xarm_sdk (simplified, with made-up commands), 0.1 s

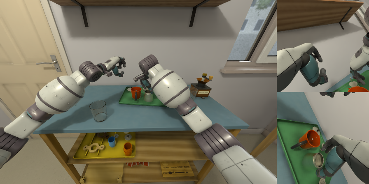R 897 112 984, 24 -33 -91, 81 59 0, 78, tips 21 9 153, 34 107 155, 9 107 154. L 884 298 1121, 73 -28 -62, -64 2 -77, 16, tips 24 -33 133, 26 -83 135, 9 -54 93. Camera 254 23 1303, 85 22 -47, 25 -97 0
right.set_servo_cartesian([896.6, 112.2, 984.2, 179.8, 24.0, 126.0])
right.set_gripper_position(554)
right.move_thumb(21.5, 9.4, 153.2)
right.move_index(33.6, 107.3, 154.8)
right.move_middle(9.2, 107.2, 154.5)
left.set_servo_cartesian([883.7, 297.5, 1121.3, -128.8, -9.2, -103.4])
left.set_gripper_position(111)
left.move_thumb(24.0, -33.0, 133.1)
left.move_index(25.7, -83.4, 134.8)
left.move_middle(8.7, -54.5, 93.0)

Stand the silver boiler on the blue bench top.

right.set_servo_cartesian([896.9, 111.1, 966.5, 179.8, 24.1, 126.0])
right.move_thumb(21.4, 9.7, 153.2)
right.move_middle(9.2, 107.3, 154.5)
left.set_gripper_position(109)
left.move_thumb(23.9, -32.5, 133.0)
left.move_index(25.7, -83.5, 134.9)
left.move_middle(8.7, -54.5, 93.1)
